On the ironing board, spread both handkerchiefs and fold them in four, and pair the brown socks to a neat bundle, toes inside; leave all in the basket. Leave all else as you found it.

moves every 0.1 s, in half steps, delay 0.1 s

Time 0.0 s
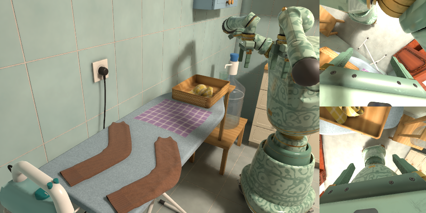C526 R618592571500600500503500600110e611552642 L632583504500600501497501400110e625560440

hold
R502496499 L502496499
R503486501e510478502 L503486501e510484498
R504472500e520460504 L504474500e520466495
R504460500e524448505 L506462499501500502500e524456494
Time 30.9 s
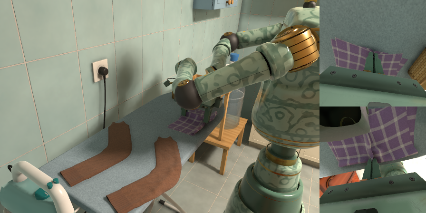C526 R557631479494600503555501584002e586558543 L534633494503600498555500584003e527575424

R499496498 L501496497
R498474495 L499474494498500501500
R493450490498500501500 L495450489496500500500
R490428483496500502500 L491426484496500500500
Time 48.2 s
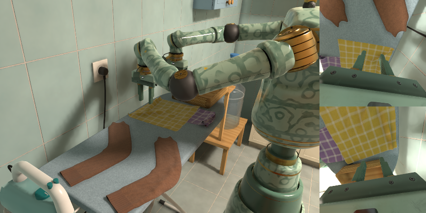C526 R523612532500600500415500553040e591551559 L491614481500600500415500553039e523567418

R511588504500488500500e507544490 L525588497500488500500
R507574501500490500500 L514576498500492500500
R503556501 L504560500
R502534499 L500534500
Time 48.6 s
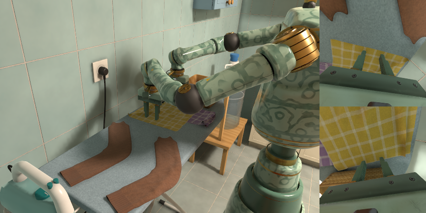C526 R526631532500600500411500546040e593561557 L497633481500600500411500546039e528576416

R502516499500502500487 L500514500500502500487
R500504500500506500500 L502506499500504500500
R500504500500506500490 L500506500500506500490
R500504500500504500490 L500506500500506500490
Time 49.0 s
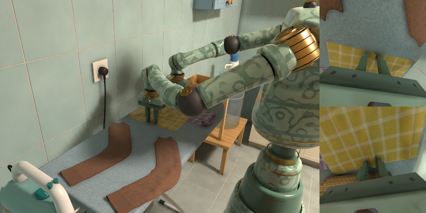C526 R526635532500600500412500547027e593563555 L497637481500600500412500547027e529578417

R500504500500504500491 L500506500501504502491
R500504500502506499491 L500506500501504502491
R500504500502506499495 L500506500502504499492
R500504500500504500495 L499506498502504499495
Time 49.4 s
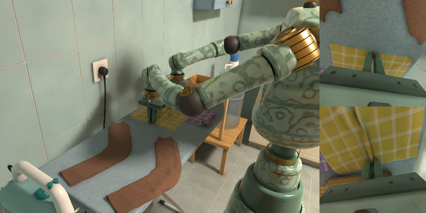C526 R526635532500600500413500550009e593563555 L497637481500600500413500550008e529578417

L499506498500502500500
hold
hold
hold
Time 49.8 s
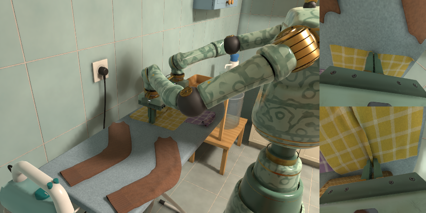C526 R526635532500600500414500551007e593563556 L497637481500600500414500551002e529578417

hold
R495482504 L493482503501500502500
R489456509501502502500 L486456508501502502500
R483430512502502504500 L480426514503502503500
R481416515502502504500 L477412517502502504500
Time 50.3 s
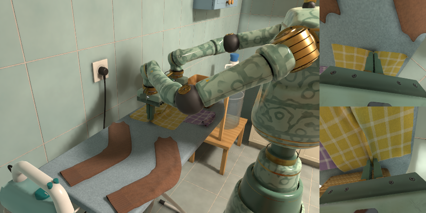C526 R524629534499600500415499552007e592561557 L495631482499600501415499552002e528576417

R473412519502502504500 L469410523502502504500
R467416524503502503500 L462416528
R460420527503502503500 L454420534502502504500
R455424531502502504500 L448426536502502505500
